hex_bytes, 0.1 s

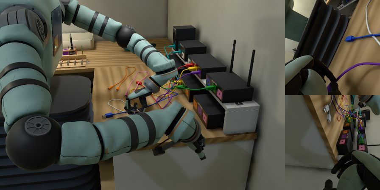R 159 458 591, 53 85 -6, 12 0 99, 8, tips 14 25 91, 15 54 92, 5 37 63. L -40 479 838, -10 95 -28, 99 11 0, 0, tips 14 -30 90, 16 -44 92, 6 -38 53. Base. Camera 531, -1 43 90, 100 2 0

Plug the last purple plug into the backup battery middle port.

800800800800800800E6280080080080080080080080080080A88A7EF7957DC68CFFF8057F37FC8048157FA800800800800800800
